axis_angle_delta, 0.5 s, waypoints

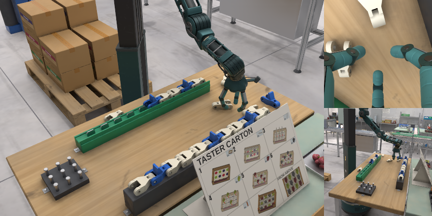R 395 -356 65, 2 -2 -100, -28 -96 1, 46, tips 0 -31 152, 27 16 152, -27 16 152. Base. Camera 262 -1548 921, -12 80 -59, 99 13 -4

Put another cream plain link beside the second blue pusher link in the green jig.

position: 6.6 2.6 1.4; rotation: 0.09 -0.01 -1.00 33.7; gripper: 4.7; thumb: 0.0 0.0 0.0; index: 0.0 0.0 0.0; middle: 0.0 0.0 0.0
base: 0.0 0.0 0.0
